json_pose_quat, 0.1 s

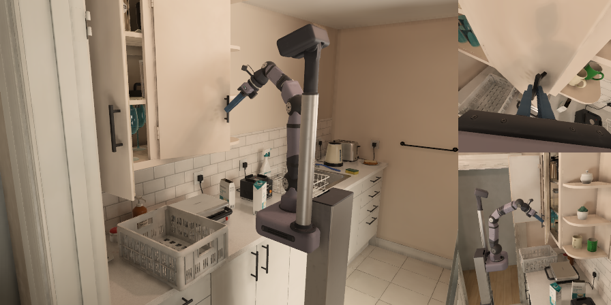R 492 -73 654, 70 23 -68, 32 -95 1, 13. Camera -568 1097 782, 65 -73 -21, -74 -67 0
{"arm": {"position": [0.492, -0.073, 0.654], "rotation": [0.062, -0.903, -0.152, -0.397], "gripper": 0.013}}

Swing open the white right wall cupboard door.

{"arm": {"position": [0.459, -0.053, 0.652], "rotation": [0.066, -0.904, -0.192, -0.377], "gripper": 0.000}}
